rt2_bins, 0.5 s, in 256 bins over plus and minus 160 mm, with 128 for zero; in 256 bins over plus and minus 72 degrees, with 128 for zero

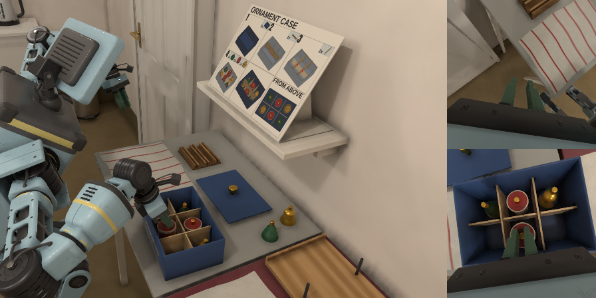R 397 -441 871, 42 0 -91, 1 -100 0, 11. L 450 224 931, 25 -33 -91, -75 -66 3, 22. Base. Camera 146 -1172 1587, 42 74 -52, 89 -46 7

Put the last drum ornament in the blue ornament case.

0 128 128 112 127 127 128 191 128 128 128 128 128 128 205 128 128 128
